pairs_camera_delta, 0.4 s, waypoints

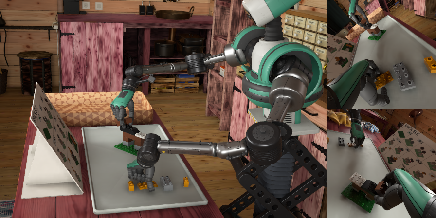R -149 61 1723, 9 97 23, -54 24 -80, 17, tips 17 23 124, 16 66 125, 6 44 64, -10 42 57, -22 41 51. L -58 261 1437, 4 94 35, 39 31 -87, 27, tips 17 -18 106, 16 -76 108, 6 -43 74, -10 -40 66, -21 -39 60. Base. Camera 711, 4 -95 -32

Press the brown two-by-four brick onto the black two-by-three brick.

R: position x=+1 y=-1 z=+0 grip=+8 thumb thumb_x=-2 thumb_y=-4 thumb_z=+0 index index_x=-1 index_y=+8 index_z=+1 middle middle_x=+0 middle_y=+0 middle_z=+8 ring ring_x=+0 ring_y=-1 ring_z=+7 little little_x=+1 little_y=-2 little_z=+7 | L: position x=+0 y=+1 z=+0 rotation rx=+0.3 ry=+0.4 rz=+0.5 grip=+1 thumb thumb_x=+0 thumb_y=+0 thumb_z=+0 index index_x=+0 index_y=+1 index_z=+0 middle middle_x=+0 middle_y=+0 middle_z=+0 ring ring_x=+0 ring_y=+0 ring_z=+0 little little_x=+0 little_y=+0 little_z=+0 | base forward=+0 left=+0 turn_left=+0.0
